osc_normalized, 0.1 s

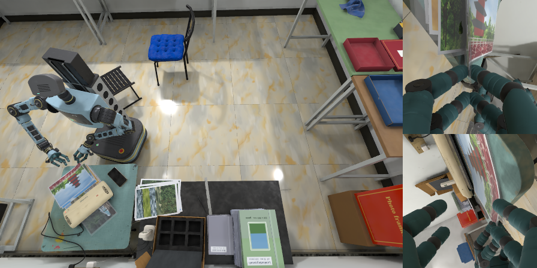R 390 -167 66, 38 91 -19, -42 -1 -91, 50, tips 18 -33 131, 19 33 131, -19 33 131, -19 -33 131. L 338 -92 32, 85 -35 -39, 36 -15 92, 0, tips 19 4 132, 19 -9 131, -19 -5 132, -19 5 132. Base. Camera 517 1009 1462, -41 -13 -90, -26 97 -2

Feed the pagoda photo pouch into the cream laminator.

[0.000, 0.004, -0.004, -0.003, 0.003, -0.004, 0.10, 0.000, 0.000, 0.000, 0.000, 0.000, 0.000, 0.000, 0.000, 0.000, 0.000, 0.000, 0.000, 0.013, 0.001, 0.075, 0.004, 0.011, 0.000, 0.99, 0.000, 0.000, 0.000, 0.000, 0.000, 0.000, 0.000, 0.000, 0.000, 0.000, 0.000, 0.000, 0.000, 0.000, 0.000]
